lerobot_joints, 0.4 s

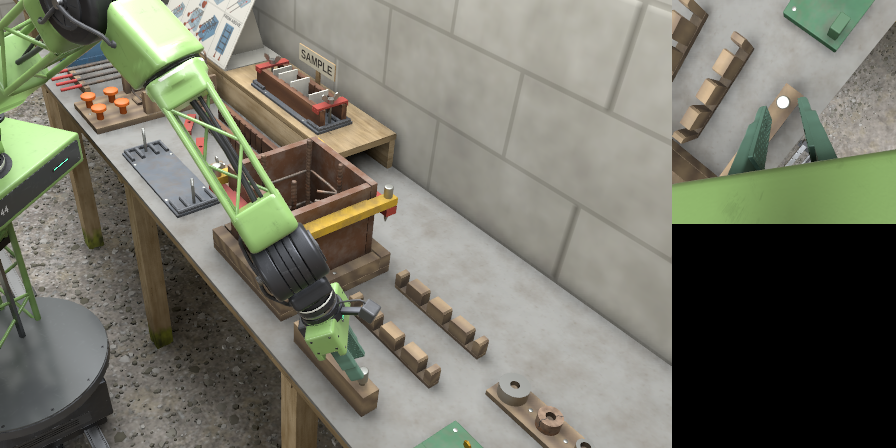R joints 18 49 89 40 22 -66, 1020 -246 92, 45 11 -88, 23 -97 0, 36. Torso joints 623. Base. Camera 1168 -975 950, -21 77 -61, 95 30 5
{"j1.pos": 17.8, "j2.pos": 49.2, "j3.pos": 89.1, "j4.pos": 40.0, "j5.pos": 22.2, "j6.pos": -65.8, "grip.pos": 34, "t1.pos": 623.3, "forward.pos": 0.0, "left.pos": 0.0, "turn_left.pos": 0.0}

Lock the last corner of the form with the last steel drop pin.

{"j1.pos": 17.4, "j2.pos": 51.4, "j3.pos": 87.6, "j4.pos": 41.1, "j5.pos": 21.8, "j6.pos": -67.1, "grip.pos": 35, "t1.pos": 623.5, "forward.pos": 0.1, "left.pos": 0.0, "turn_left.pos": 0.0}
